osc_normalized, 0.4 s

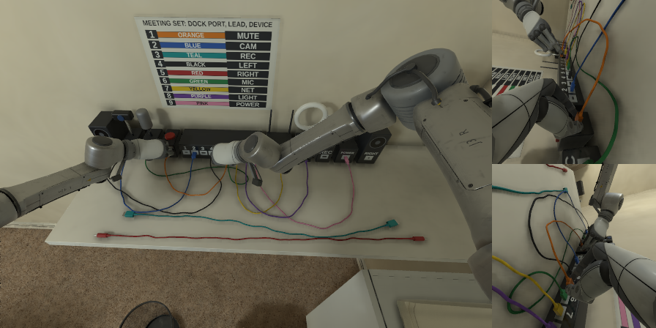R 669 67 81, 65 -2 -76, 4 100 0, 3, tips 16 38 134, 17 64 136, 7 48 68, -11 47 60. L 739 306 45, 70 -6 -71, -5 99 -13, 6, tips 16 -36 135, 17 -66 137, 7 -49 68, -11 -47 60. Base. Head 0 47. Camera 137 2 634, 68 0 -73, 0 -100 0

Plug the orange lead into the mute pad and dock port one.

[0.002, 0.232, -0.012, -0.001, -0.035, -0.001, 1.00, 0.000, 0.000, 0.000, 0.000, 0.000, 0.000, 0.000, 0.000, 0.000, 0.000, 0.000, 0.000, -0.197, 0.083, 0.136, 0.008, 0.008, -0.019, 0.77, -0.006, 0.032, -0.006, -0.006, -0.032, -0.003, 0.000, 0.019, 0.046, 0.000, 0.021, 0.046, 0.000, 0.000, 0.000, 0.000, 0.000]
